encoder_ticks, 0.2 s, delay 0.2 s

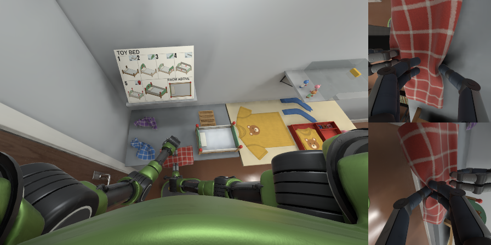R joints -76 1 48 -20 -47 90, 288 49 3, 82 1 -58, 58 0 82, 0, tips 0 -5 147, 12 6 148, -12 6 147. L joints -29 3 60 -18 -42 -139, 394 51 24, -26 0 -97, 97 0 -26, 36, tips 0 27 146, 12 -26 146, -12 -27 147. Torso joints 836. Base. Camera 97 -3 1063, 47 -3 -88, -6 -100 0
1180,2060,2589,1820,1519,3067,0,0,-5,147,12,6,148,-12,6,147,1713,2083,2734,1840,1565,466,36,0,27,146,12,-26,146,-12,-27,147,836,0,0,2048

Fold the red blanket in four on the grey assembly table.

1177,2058,2593,1821,1516,3069,65,0,-47,145,12,47,146,-12,45,147,1717,2094,2714,1842,1572,462,20,0,16,146,12,-18,147,-12,-19,147,836,0,0,2048
